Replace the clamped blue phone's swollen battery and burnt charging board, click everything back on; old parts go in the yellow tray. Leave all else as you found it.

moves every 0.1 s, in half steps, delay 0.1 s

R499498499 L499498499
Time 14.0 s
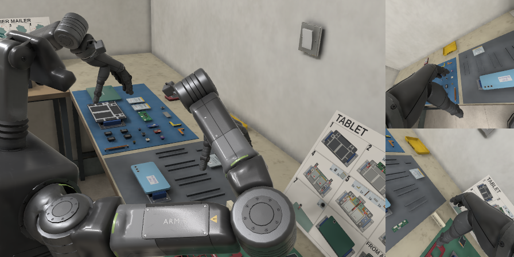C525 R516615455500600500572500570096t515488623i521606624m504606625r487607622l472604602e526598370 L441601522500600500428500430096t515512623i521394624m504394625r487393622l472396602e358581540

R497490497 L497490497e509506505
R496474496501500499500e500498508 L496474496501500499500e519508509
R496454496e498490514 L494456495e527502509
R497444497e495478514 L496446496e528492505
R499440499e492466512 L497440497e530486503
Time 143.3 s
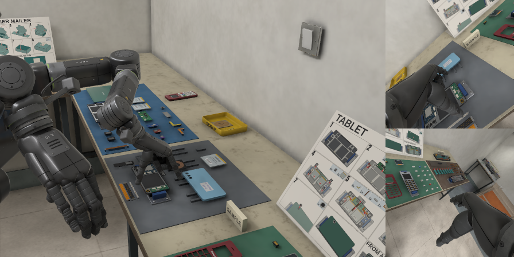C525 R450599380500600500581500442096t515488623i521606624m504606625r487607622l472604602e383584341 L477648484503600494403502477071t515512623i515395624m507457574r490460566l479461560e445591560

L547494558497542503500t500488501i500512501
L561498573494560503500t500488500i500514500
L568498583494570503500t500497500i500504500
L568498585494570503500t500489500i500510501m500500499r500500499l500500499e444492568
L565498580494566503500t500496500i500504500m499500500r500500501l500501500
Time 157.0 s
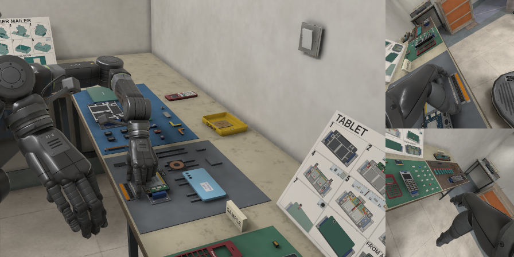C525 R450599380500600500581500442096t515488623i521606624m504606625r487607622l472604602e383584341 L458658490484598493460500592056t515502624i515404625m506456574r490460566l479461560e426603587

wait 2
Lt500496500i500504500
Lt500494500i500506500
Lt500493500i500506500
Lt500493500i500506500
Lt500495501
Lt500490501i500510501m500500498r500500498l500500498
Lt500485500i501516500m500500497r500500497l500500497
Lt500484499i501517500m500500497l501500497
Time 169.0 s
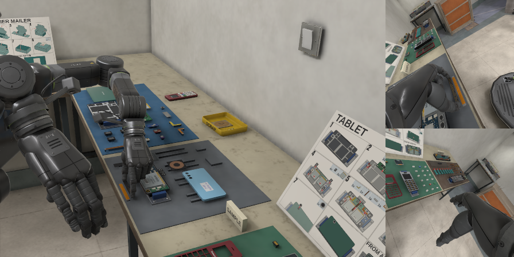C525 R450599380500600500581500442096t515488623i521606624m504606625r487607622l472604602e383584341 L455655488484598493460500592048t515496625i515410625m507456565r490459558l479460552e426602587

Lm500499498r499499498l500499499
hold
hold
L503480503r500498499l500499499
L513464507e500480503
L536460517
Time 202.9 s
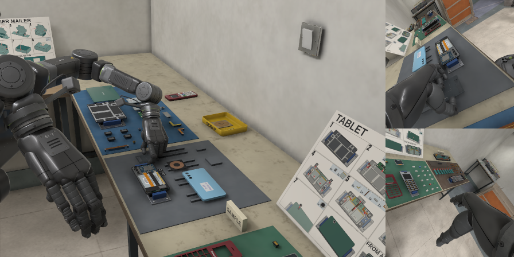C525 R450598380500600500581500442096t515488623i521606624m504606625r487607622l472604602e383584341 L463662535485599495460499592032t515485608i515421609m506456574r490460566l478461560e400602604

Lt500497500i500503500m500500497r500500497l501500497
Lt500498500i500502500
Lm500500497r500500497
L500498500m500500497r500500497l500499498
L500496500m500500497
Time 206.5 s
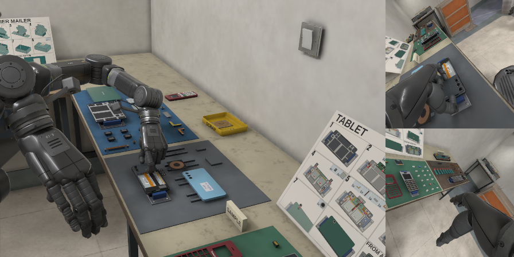C525 R450599380500600500581500442096t515488623i521606624m504606625r487607622l472604602e383584341 L464656509486599490464504593027t517482607i516422608m506456566r490458559l478459554e414604596

Lt499504502i500498501m500500506r500503504l501502504
Lm500500506r500502504
Li500498501l500501503
Lr500500502l500500502
hold
Lr500499501l500500501
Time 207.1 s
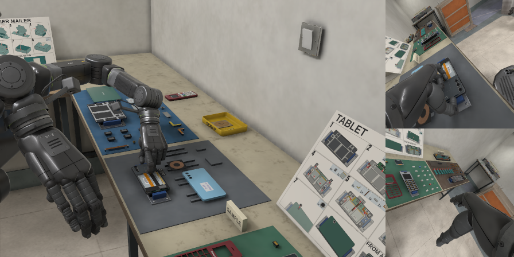C525 R450599380500600500581500442096t515488623i521606624m504606625r487607622l472604602e383584341 L464656509486599490464504593032t516486609i516420610m506456574r490461565l479461559e414604596

L499496501r500499501
L499492501
L497488500
L499488499
L499492499
hold
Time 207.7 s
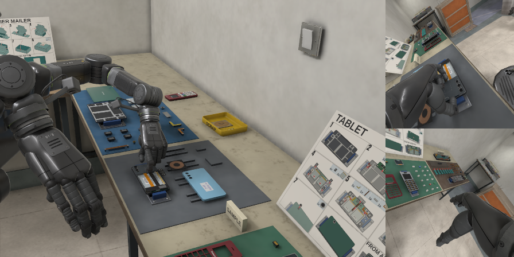C525 R450598380500600500581500442096t515488623i521606624m504606625r487607622l472604602e383584341 L464654509486599490464504593032t516486609i516420610m506456574r490460566l478461559e414603596

hold
L499496501t500497498i500503498
L499494501t501492498i501508498
Lt501495499i500501500
Lt500495498i500504498m500500499r500500499l501500499
Lt500497499i500504499m500500501r500500501l501500500
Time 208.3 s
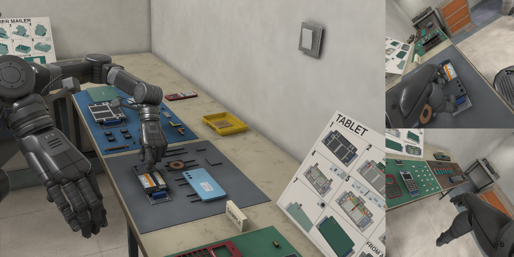C525 R450598380500600500581500442096t515488623i521606624m504606625r487607622l472604602e383584341 L464653509486599490464504593024t517480607i516424609m506456574r490460566l478461559e414603596

Li501506499m500500501
Li501504500r500500501l500500501
Lt500499500
Lt501498500m500500499
L499500499501500496500t501500500i499499500
L500504497508500488500
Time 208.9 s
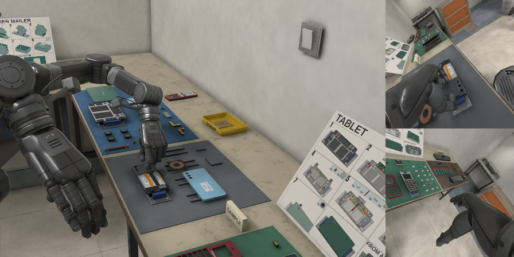C525 R450599380500600500581500442096t515488623i521606624m504606625r487607622l472604602e383584341 L464653509486599490464504593018t517476606i517431607m506456575r490460566l479461560e414603596

L500508497509500487500t500501500
L500510500
L499510501
L499508501
L499502501500498500500e500496500
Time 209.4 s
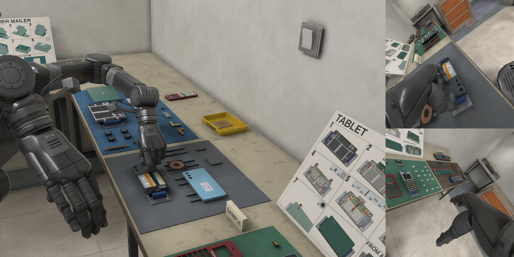C525 R450599380500600500581500442096t515488623i521606624m504606625r487607622l472604602e383584341 L464656509492600495464502593018t517477606i517430607m506456574r490460566l479461560e414603596

L499500501500494500500e499492501
L499500501500492500500
hold
L497504500t499500501
L499512501
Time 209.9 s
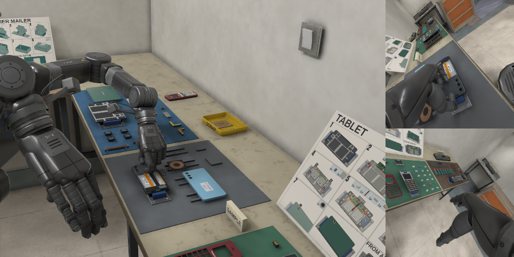C525 R450599380500600500581500442096t515488623i521606624m504606625r487607622l472604602e383584341 L465656509493600495461502592018t517477606i517430607m506456574r490460566l479461560e414602596

L497522503
L497530506i500500501
L497534506501500501500
Li500499502
L497524503t500498501i500503500m500500499r500500499l500500499
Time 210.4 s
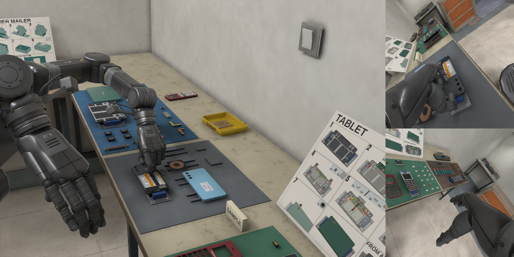C525 R450598380500600500581500442096t515488623i521606624m504606625r487607622l472604602e383584341 L464657510494600494460503592018t517476604i517429606m506456574r490460566l479461560e414603597

L500510500t501494500i501506499m500500497r500500497l500500497
L501494499t501492500i501509498l501500497
L501478496i501507499m500500497r500500497
L500472494t500504502i499496502m500500503r500500502l500500502
Lm500500502r500500502l500500502
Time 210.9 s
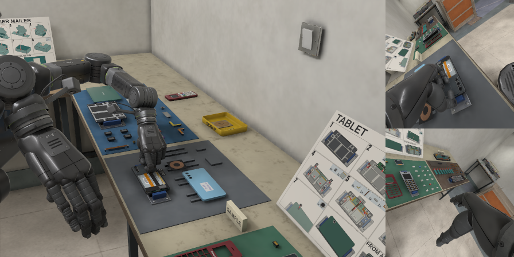C525 R451599380500600500581500442096t515488623i521606624m504606625r487607622l472604602e383584341 L465656510492600495460501592008t517469604i518436605m506456571r490460563l479461557e414602596

L497492500m500500502
Lm500500501r500500501l500500501
hold
Lm500500501
hold
L507494504t499505500i499495500
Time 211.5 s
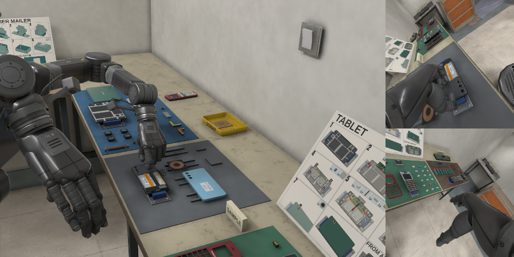C525 R450598380500600500581500442096t515488623i521606624m504606625r487607622l472604602e383584341 L465653509493600495461502592018t517476606i517430607m506456574r490460566l479461559e414602596

L523486513
L543492521501500501500
L559512528502502504500i500498500
L553532525502502504500
L532542516
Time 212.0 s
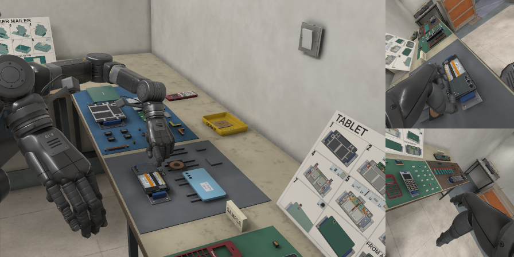C525 R450598380500600500581500442096t515488623i521606624m504606625r487607622l472604602e383584341 L472653513491600496461501592025t516481606i516425607m506456574r490460566l479461559e417602595

L510534507503500500500e508502494
L499518501e506496497
Le501498499
hold
hold
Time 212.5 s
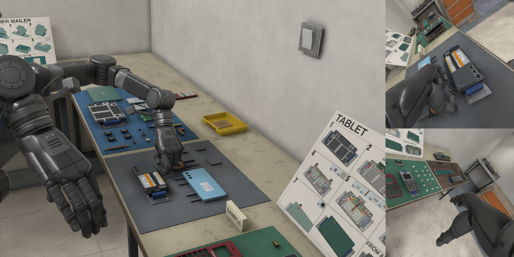C525 R450598380500600500581500442096t515488623i521606624m504606625r487607622l472604602e383584341 L476660515490599497461499592026t516481606i516424607m506456574r490460566l479461559e419604593

L499498501
hold
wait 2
L500506500
L501512501
L500516500
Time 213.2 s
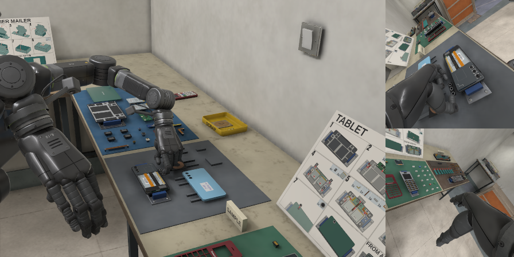C525 R450599380500600500581500442096t515488623i521606624m504606625r487607622l472604602e383584341 L477660515490599497461499592026t516481606i516424607m506456574r490460566l479461559e419604593

L499512501
L497508500
hold
hold
Lt500498501i500502501
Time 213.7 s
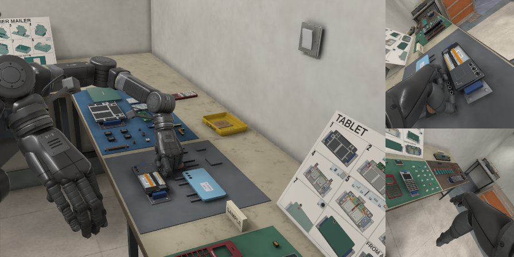C525 R450598380500600500581500442096t515488623i521606624m504606625r487607622l472604602e383584341 L477663515490599497461499592025t516481606i516425607m506456574r490460566l479461559e419605593

Lt500496501i500504501
hold
Lt501497500i501504500
hold
L499502501t500501499i500502499
Lt500499499i500504499m500500497r500500497l500499498
Ll501500497
Lt500497499i500504499m500500497r500500497l501500497
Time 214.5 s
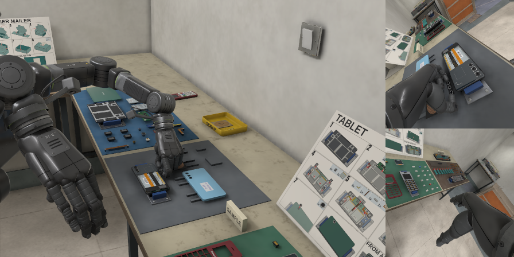C525 R450599380500600500581500442096t515488623i521606624m504606625r487607622l472604602e383584341 L477663515490599497461499592022t516479606i517428607m506456573r490460565l478461558e419605593

L499498501m500500497r500500497l501499498
L499496501t500497499i501505499m500500497r500500497l500500498
L499494501m500500497r500500497l500500498
L499490501
L499488501m500500497r500499498l500499498
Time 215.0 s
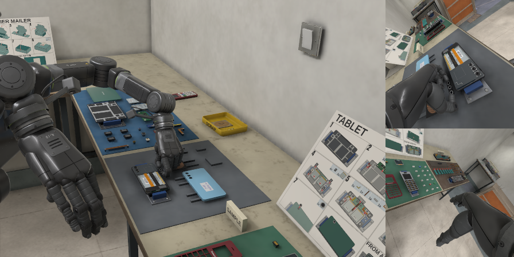C525 R451599380500600500581500442096t515488623i521606624m504606625r487607622l472604602e383584341 L477663515490599497461499592022t516479606i517428608m506456568r491460560l479461555e419605593

L497486500
L499482499
L499480499m500499499r499499499l500499499
L499486501
hold
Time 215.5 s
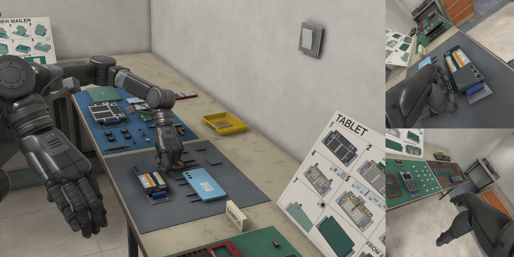C525 R450598380500600500581500442096t515488623i521606624m504606625r487607622l472604602e383584341 L477659515490599497461499592022t516479606i517428608m506456565r490459558l478459553e419604593

hold
L499498499
hold
L496488499
L491470497499500499500
L473458491
L447460481500500494500
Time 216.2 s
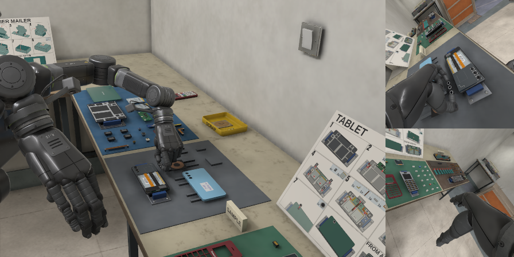C525 R451599380500600500581500442096t515488623i521606624m504606625r487607622l472604602e383584341 L476657515491599497461499592022t516479606i517428608m506455565r490459558l478459552e418603593

L428474474
L421488470500500494500
L434502474498500496500
L454514482500500497500
L478516491
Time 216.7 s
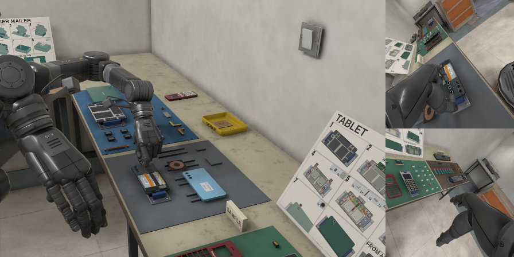C525 R450598380500600500581500442096t515488623i521606624m504606625r487607622l472604602e383584341 L461652509495600497461501592022t516479606i517428608m506455565r490459558l478459552e412601598

L490510496500500500500e500498500
Le500494500
hold
hold
hold
